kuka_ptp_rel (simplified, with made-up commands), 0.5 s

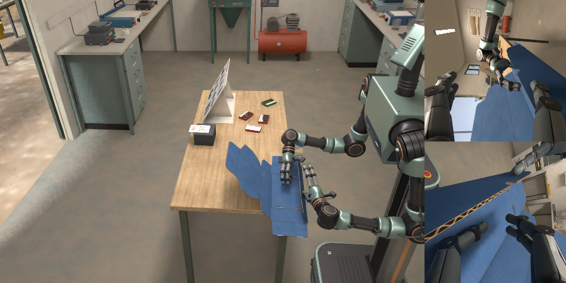R joints 2 -1 99 53 -94 -61, 440 -40 831, 6 82 -58, 33 53 78, 29, tips 0 -20 144, 12 26 147, -12 26 146. L joints -18 11 114 95 -72 -81, 373 55 930, 23 -97 -7, -3 7 -100, 126, tips 0 72 147, 12 -74 147, -12 -74 147. Torso joints 702. Base. Camera 619 1271 1955, 11 -82 -56, -99 -10 -4

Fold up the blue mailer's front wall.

R: PTP_REL {A1 -0.02, A2 -0.02, A3 -0.14, A4 0.04, A5 0.18, A6 -0.30}
R: GRIP(64.2)
R: SET_thumb({thumb_x 0.0, thumb_y -5.5, thumb_z -0.9})
L: PTP_REL {A1 -13.07, A2 15.07, A3 7.14, A4 11.50, A5 10.36, A6 -6.95}
L: SET_thumb({thumb_x 0.0, thumb_y 2.7, thumb_z -0.7})
